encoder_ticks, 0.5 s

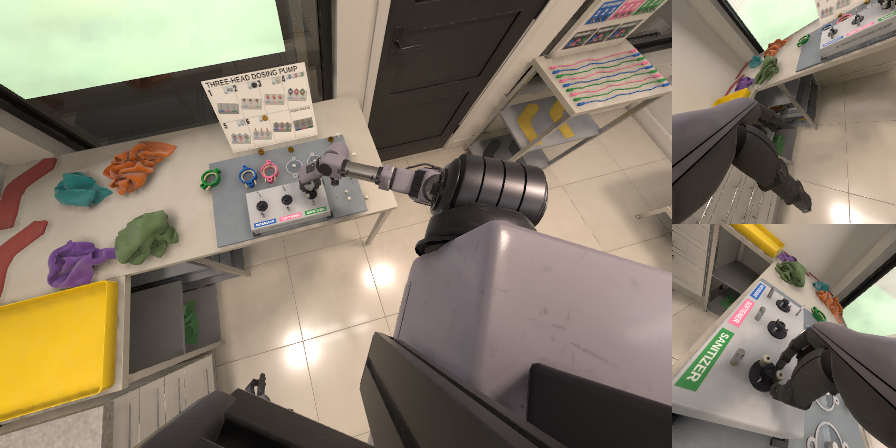R joints -8 32 88 55 -47 -35, 422 -425 889, 3 3 -100, 91 41 4, 11, tips 15 28 124, 22 65 126, 5 44 68, -12 41 61, -27 38 55. L joints -39 2 143 13 -69 -19, 250 240 1022, 0 0 -100, -94 34 0, 96, tips 15 12 123, 26 -105 124, 5 -106 125, -16 -106 122, -40 -102 103. Torso joints 647. Base. Camera 177 -49 1732, 10 -30 -95, -94 -33 0
1961,2417,3051,2675,1517,1645,11,15,28,124,22,65,126,5,44,68,-12,41,61,-27,38,55,1600,2075,3678,2199,1265,1834,96,15,12,123,26,-105,124,5,-106,125,-16,-106,122,-40,-102,103,647,0,0,2048

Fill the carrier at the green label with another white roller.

1924,2461,3106,2701,1519,1670,13,15,27,125,22,65,126,5,44,74,-11,40,65,-27,38,59,1599,2074,3679,2198,1265,1833,96,15,12,123,26,-105,124,5,-106,125,-16,-106,122,-40,-102,103,647,0,0,2048
